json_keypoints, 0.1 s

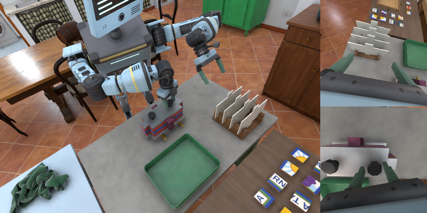R 472 117 144, 0 1 -100, -49 87 1, 52. L 504 362 232, 63 16 -76, 25 -97 1, 110. Base. Camera 1068 -92 810, -66 17 -73, 39 91 -14
{"right": {"points": [471.7, 116.5, 264.5, 489.2, 85.8, 144.3, 454.3, 148.8, 144.7]}, "left": {"points": [428.1, 343.0, 323.1, 520.0, 299.0, 232.3, 487.6, 424.9, 231.5]}, "base": [0.0, 0.0, 0.000]}

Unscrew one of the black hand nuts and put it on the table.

{"right": {"points": [471.8, 116.4, 263.9, 473.3, 81.0, 143.7, 470.3, 153.0, 144.1]}, "left": {"points": [428.0, 342.8, 322.9, 519.9, 298.8, 232.1, 487.6, 424.7, 231.3]}, "base": [-0.1, 0.1, 0.000]}
